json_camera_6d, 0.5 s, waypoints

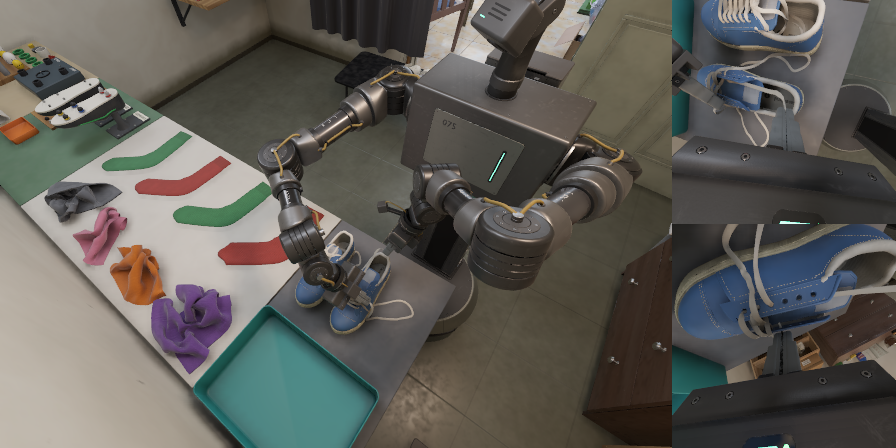R 79 207 856, 62 53 58, 54 -82 17, 1. L 148 75 886, -32 58 75, 58 -51 63, 0. Base. Camera 920, -4 -56 -83
{"right": {"position": [0.079, 0.207, 0.856], "rotation": [-0.568, -0.206, 0.797, 0.542, -0.822, 0.174], "gripper": 0.001}, "left": {"position": [0.148, 0.075, 0.886], "rotation": [-0.753, -0.636, 0.171, 0.578, -0.514, 0.634], "gripper": 0.000}, "base": [0.000, 0.000, 0.000]}

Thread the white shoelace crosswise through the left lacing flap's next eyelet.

{"right": {"position": [0.079, 0.207, 0.856], "rotation": [-0.568, -0.206, 0.796, 0.542, -0.822, 0.174], "gripper": 0.012}, "left": {"position": [0.148, 0.075, 0.886], "rotation": [-0.753, -0.636, 0.171, 0.578, -0.514, 0.634], "gripper": 0.000}, "base": [0.000, 0.000, 0.000]}
